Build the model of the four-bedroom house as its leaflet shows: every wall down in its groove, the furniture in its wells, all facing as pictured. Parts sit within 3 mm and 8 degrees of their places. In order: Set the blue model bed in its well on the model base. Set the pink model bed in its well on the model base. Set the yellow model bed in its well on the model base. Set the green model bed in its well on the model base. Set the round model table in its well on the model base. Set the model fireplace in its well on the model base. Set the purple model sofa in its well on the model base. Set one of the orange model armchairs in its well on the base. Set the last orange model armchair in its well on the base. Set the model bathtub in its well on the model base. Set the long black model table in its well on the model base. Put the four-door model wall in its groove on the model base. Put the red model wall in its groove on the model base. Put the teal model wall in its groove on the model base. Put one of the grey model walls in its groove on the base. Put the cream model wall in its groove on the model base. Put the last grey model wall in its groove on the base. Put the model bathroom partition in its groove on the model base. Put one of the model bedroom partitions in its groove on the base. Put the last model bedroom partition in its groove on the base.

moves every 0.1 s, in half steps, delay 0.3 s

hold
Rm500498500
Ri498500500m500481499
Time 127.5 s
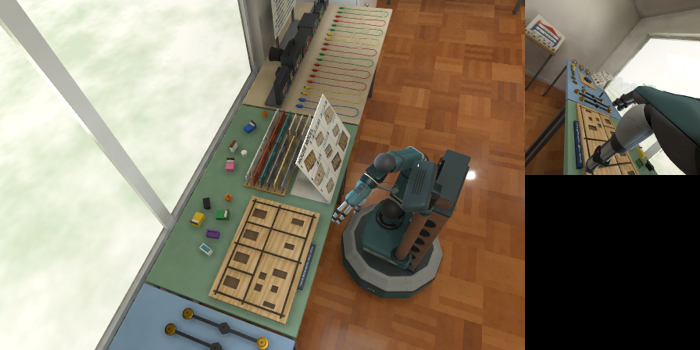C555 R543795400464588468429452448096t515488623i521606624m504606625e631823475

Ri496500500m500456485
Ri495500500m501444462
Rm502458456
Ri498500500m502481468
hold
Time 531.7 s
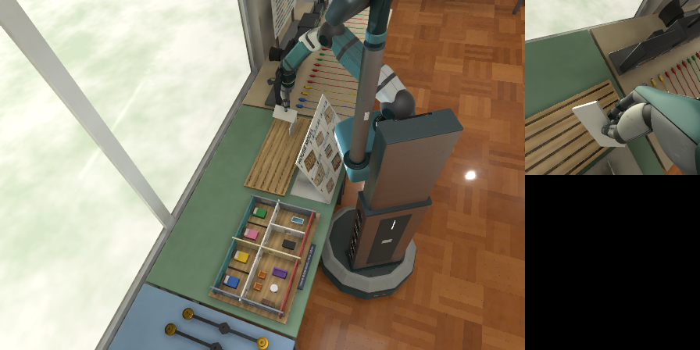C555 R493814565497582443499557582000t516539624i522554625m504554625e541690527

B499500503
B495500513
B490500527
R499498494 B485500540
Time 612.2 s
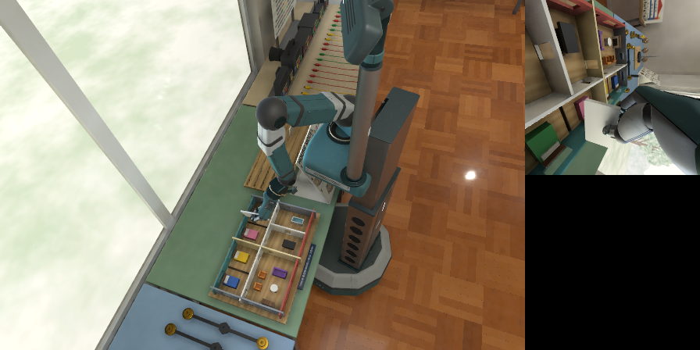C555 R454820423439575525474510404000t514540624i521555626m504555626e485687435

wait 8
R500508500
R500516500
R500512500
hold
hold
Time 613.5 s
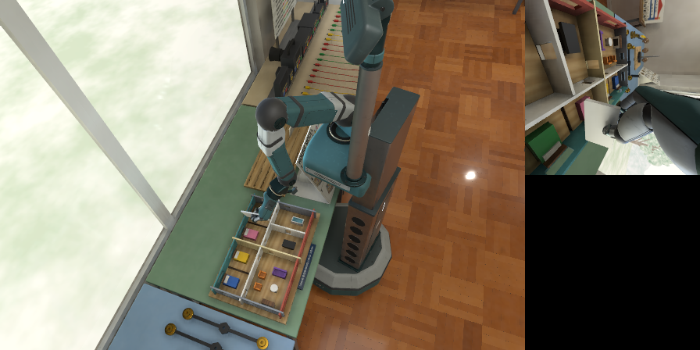C555 R455822423439575525474510404000t514540624i521555626m504555626e485688435

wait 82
R500496500
R500492500
hold
hold
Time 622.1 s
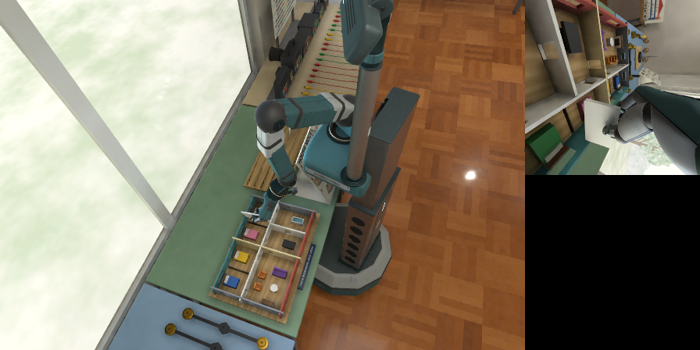C555 R455823423439575525474510404000t514540624i521555626m504555626e484690434

hold
R500494500
R500480500e500484500
R500468502e498470500
R500464502e496466498
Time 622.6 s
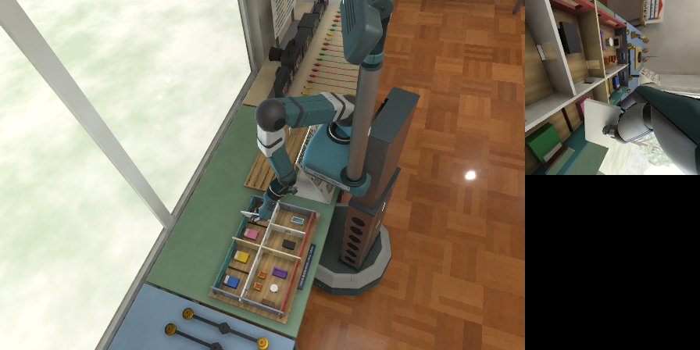C555 R455822423439575525474510404000t514540624i521555626m504555626e485689434

R500472500e498474498
R500486500
R500496500
hold
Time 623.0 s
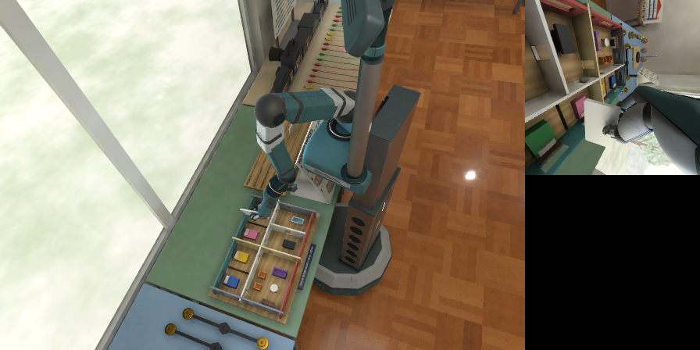C555 R455816423439575525474510404000t514540624i521555626m504555626e485683435

hold
hold
R490510505498502502500
R481520508498504504500
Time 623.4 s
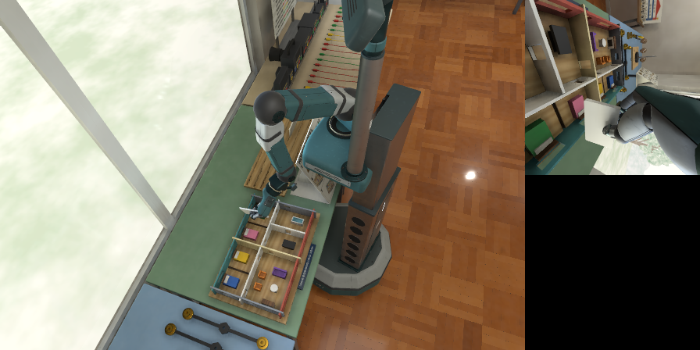C555 R454814423439575525474510404000t514540624i521555626m504555626e485681434

R477526508498506504500
R478522506498504504500
R486518505498504502500
R494516502
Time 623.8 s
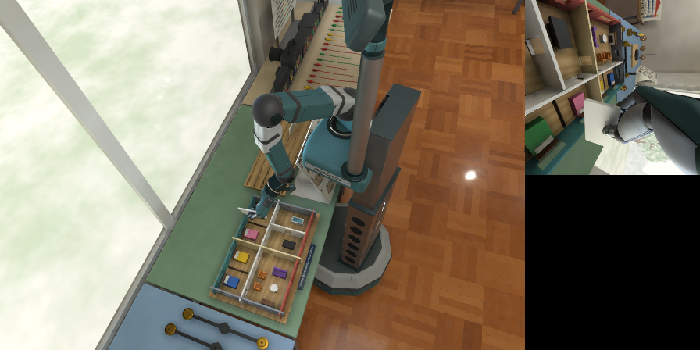C555 R452817424438574525472509404000t514540624i521555626m504555626e483684435

R500514500
R504512500500498502500
R508510497
R510508497500498500500
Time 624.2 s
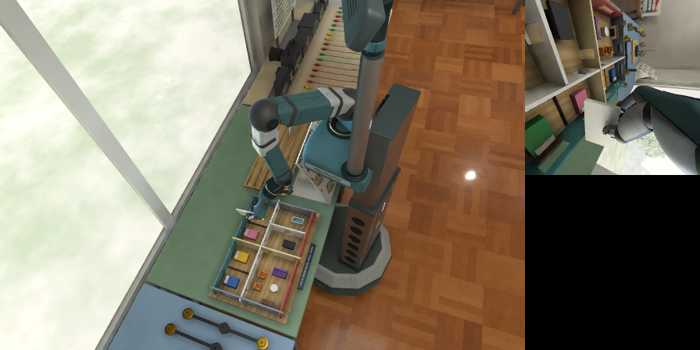C555 R449821425438574526470507405000t514540624i521555626m504555626e480689435

R510508497
R508510497
R508510497500498500500
R508510497
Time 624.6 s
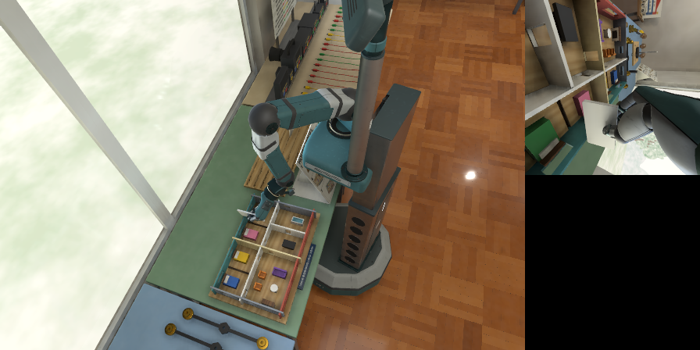C555 R451823424437573525471507405000t514540624i521555626m504555625e479692434

R508510497
R506510496
hold
R502502498
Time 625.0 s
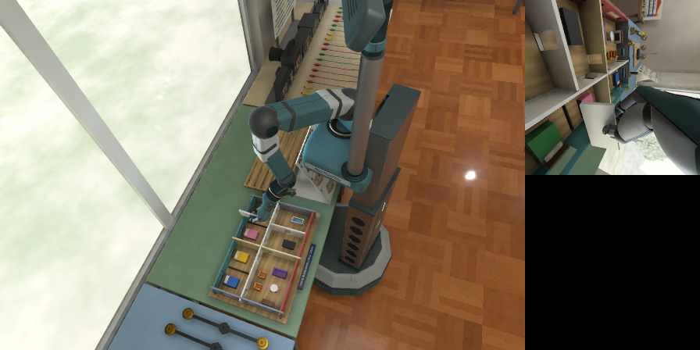C555 R452825424436573524472507404000t514540624i521555626m504555625e479694433

R502500500500500500500
hold
hold
R500490498
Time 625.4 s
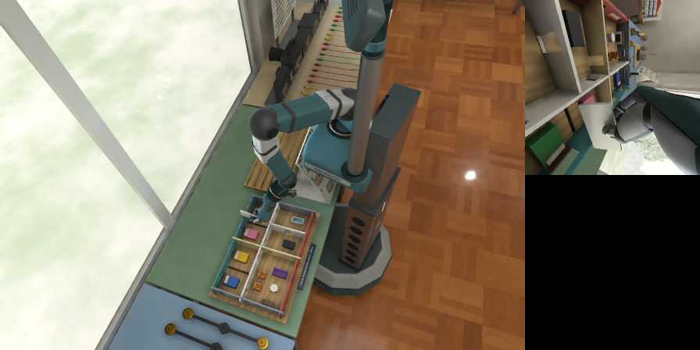C555 R453826424436573524472507404000t514540624i521555626m504555625e479695432

R500482498
R504478498500500498500
R508480497498500496500
R512488497498502496500
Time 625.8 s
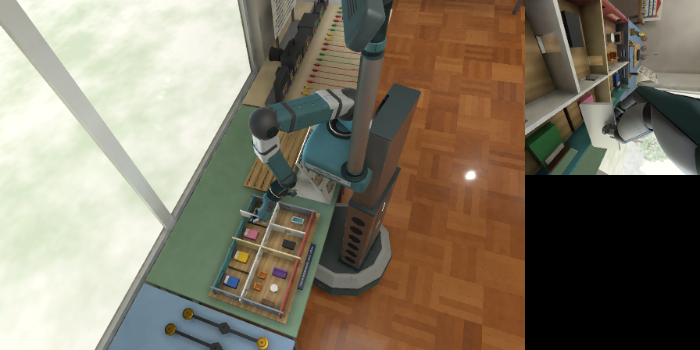C555 R453824424436573524472507404000t515540624i521555626m504555625e479695432

R514496497496502494500
R510498497
hold
R502500500
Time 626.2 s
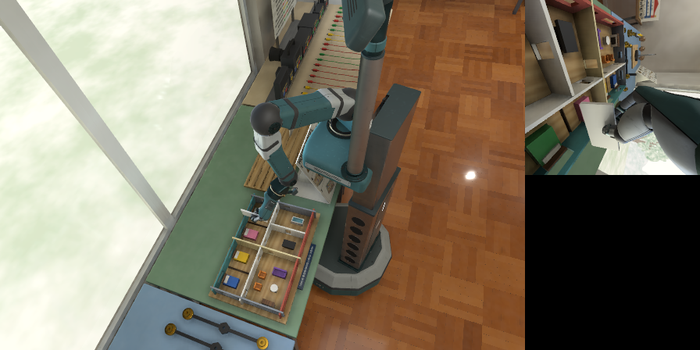C555 R455821423438575523472507404000t515540624i521555626m504555625e481690432

hold
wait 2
R500502500502498500500
R500506500506494501500
R500506498506494503500
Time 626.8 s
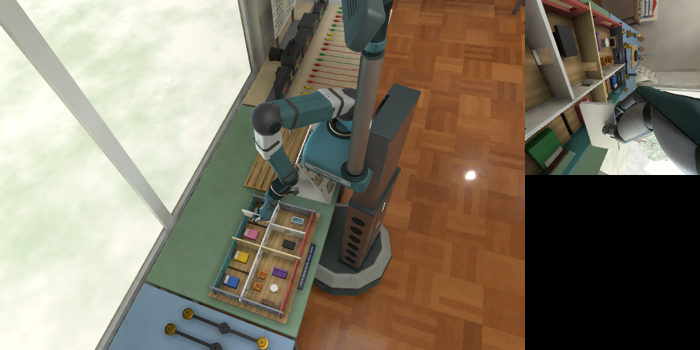C555 R456821422439576523471506404000t515540624i521555626m504555625e481690432

R500506498504494502500
hold
hold
R500498502500500500500
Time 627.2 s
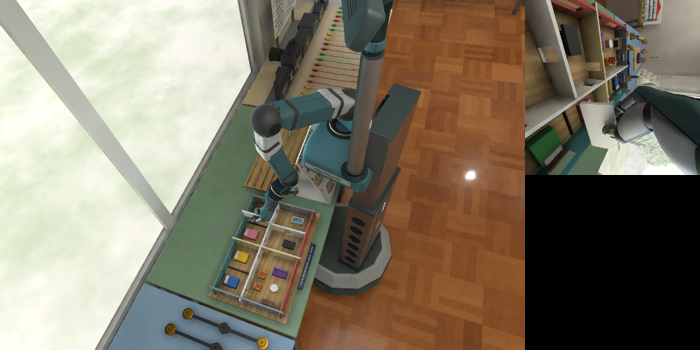C555 R456822422438575523475509404000t515540624i521555626m504555625e481691431

hold
R500500500
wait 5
R500502500
R500506500
R500508500
R500506500
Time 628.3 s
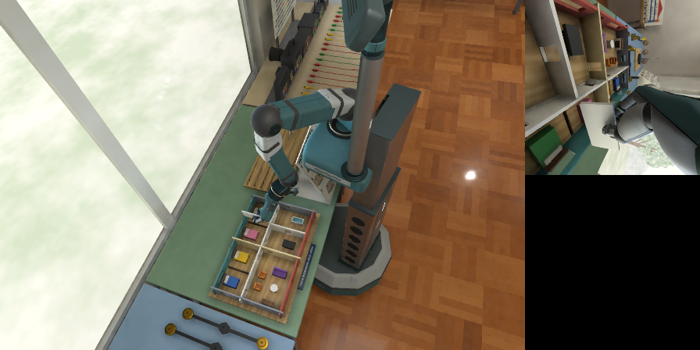C555 R456823422437574524475510404000t515540624i521555626m504555625e481691431

R502504500
R504502500
R504504500
R502506500
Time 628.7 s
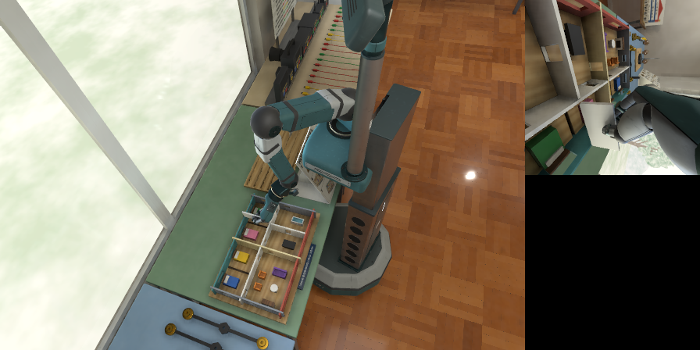C555 R455824422437574524475510404000t515540624i521555626m504555625e481692431

R500506500
R500506500
R500508500
R500510500
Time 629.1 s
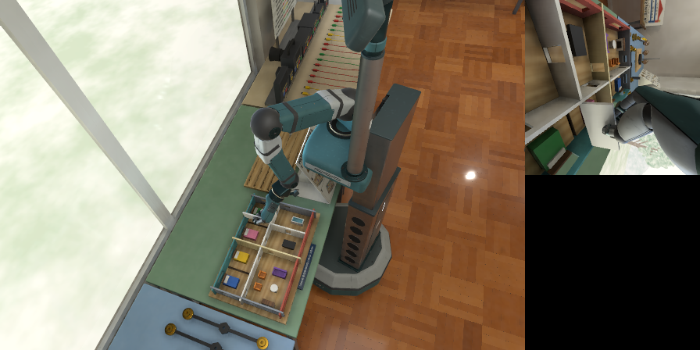C555 R456825422437574523475510404000t515540624i521555626m504555625e480693431

R500510502
R500510502
R500510500
R500510500
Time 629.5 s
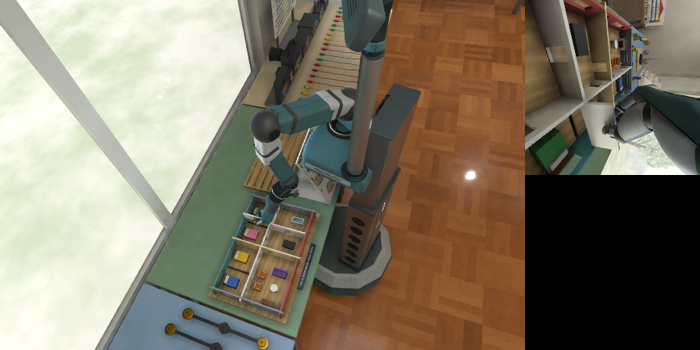C555 R456827422437574523475510404000t515540624i521555626m504555625e480695430

R500512500
R500510500
R500510500
R500510502
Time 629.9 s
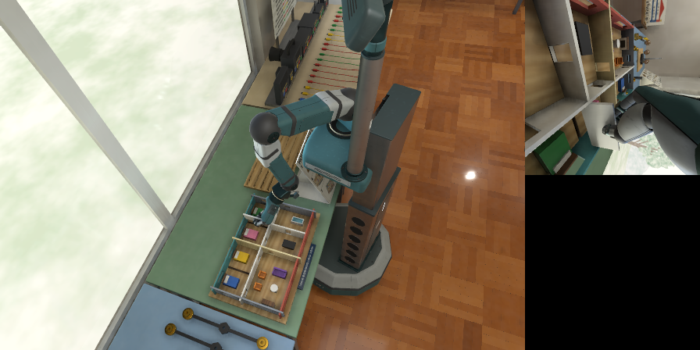C555 R456829422437574524475510404000t515540624i521555626m504555625e479698430

R500510502
R500510500
R500510500
R500510500
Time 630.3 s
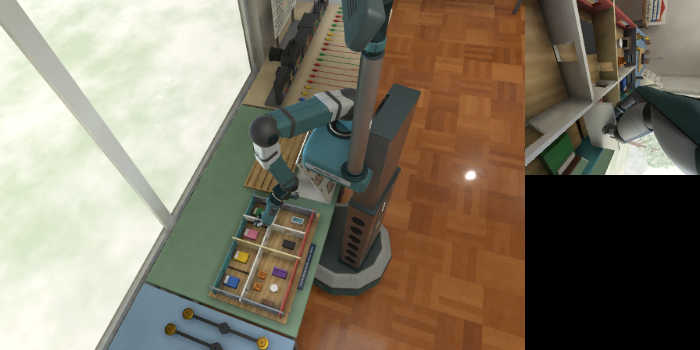C555 R456832422437574524475510404000t515540624i521555626m504555625e478700430

R500510500
R500510500
R500510502
R500510502
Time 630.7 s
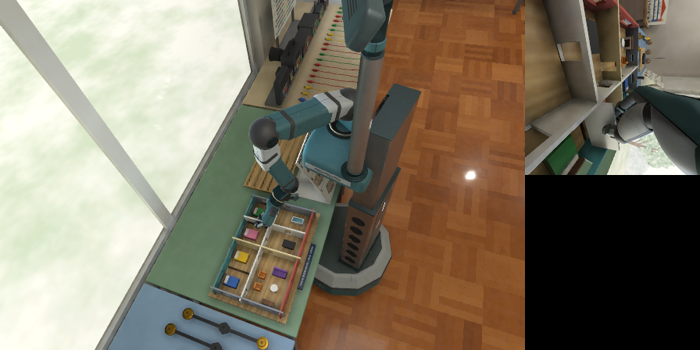C555 R456834422437574524475510404000t515540624i521555626m504555625e478703429

R500510500
R500510500
R500508500
R500504498
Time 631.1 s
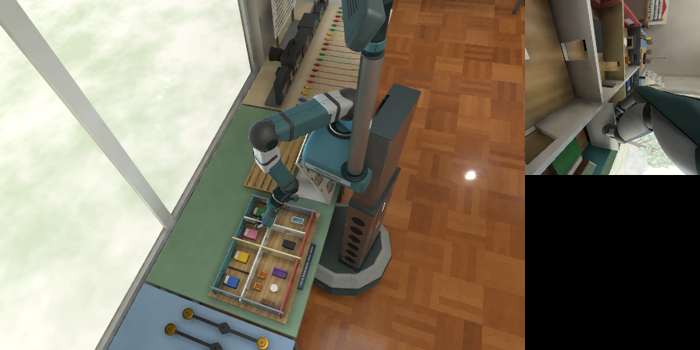C555 R456836423437574524475510404000t515540624i521555626m504555625e477705429

R500502498
R500504500
R500506502
R502506506500500502500
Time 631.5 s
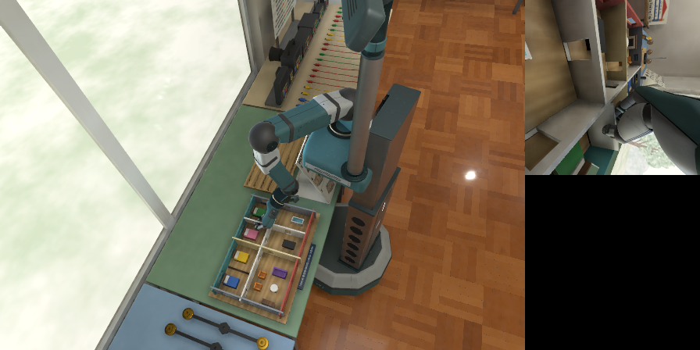C555 R455838422437574524475510404000t515540624i521555626m504555625e477707429

R505506508
R503508508502500502500
R503508508
R505510510502500502500
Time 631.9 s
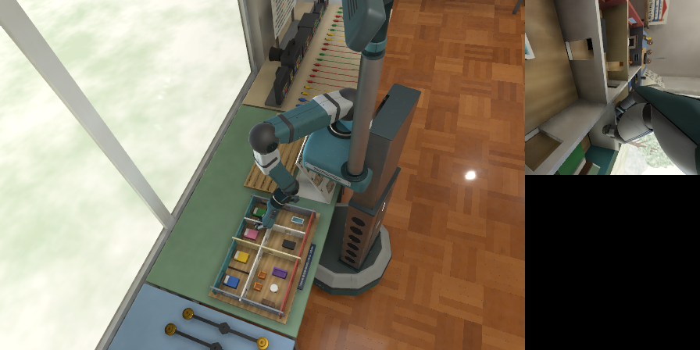C555 R456838423437574524475509404000t514540624i521555626m504555625e477708429

R500500498500500500500
R496494494
hold
hold
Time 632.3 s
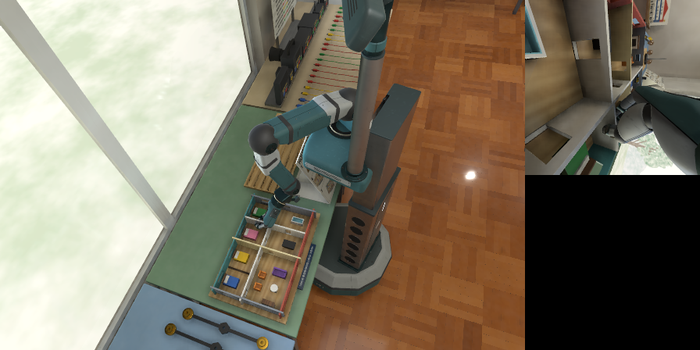C555 R456840424436573524476510404000t515540624i521556626m504554625e476709429

hold
hold
hold
R502500504
R502502506500502500500
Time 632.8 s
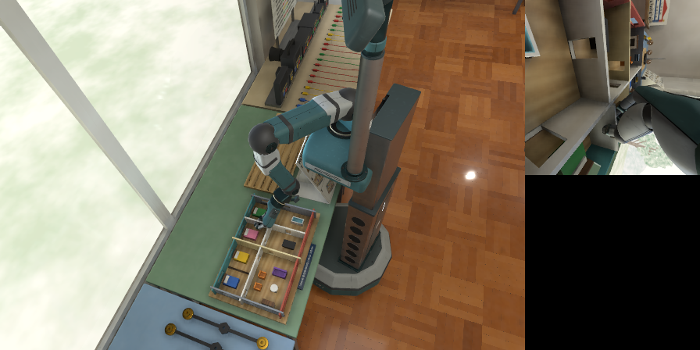C555 R456839423436573523475509404000t515540624i521555626m504555625e477708429

R502504506
R502506506
R502508506
hold
